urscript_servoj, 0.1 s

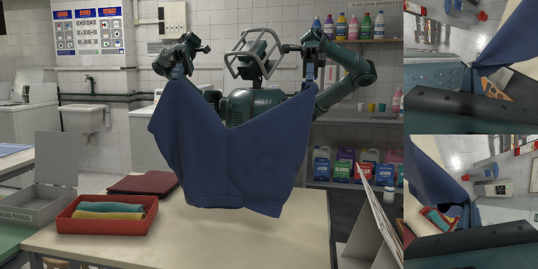R joints 147 36 -114 89 94 -69 -38, 566 -187 1324, 80 1 -60, 60 -2 80, 4. L joints 140 45 -104 90 88 -74 -45, 566 248 1321, 80 1 -60, -60 -1 -80, 3. Torso joints 372. Base. Camera 1692 272 1397, -93 -31 -22, -31 95 -2
servoj([2.5665, 0.6230, -1.9850, 1.5459, 1.6472, -1.1968, -0.6595]) # right
rq_move(247) # right
servoj([2.4507, 0.7894, -1.8189, 1.5639, 1.5358, -1.2970, -0.7804]) # left
rq_move(249) # left
set_torso([0.372])
set_base([0.000, 0.000, 0.0000])

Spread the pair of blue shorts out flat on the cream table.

servoj([2.5186, 0.5527, -1.9737, 1.4583, 1.6569, -1.1939, -0.6759]) # right
rq_move(250) # right
servoj([2.4148, 0.7519, -1.8175, 1.4988, 1.5357, -1.2834, -0.8011]) # left
rq_move(255) # left
set_base([0.000, 0.000, -0.0001])
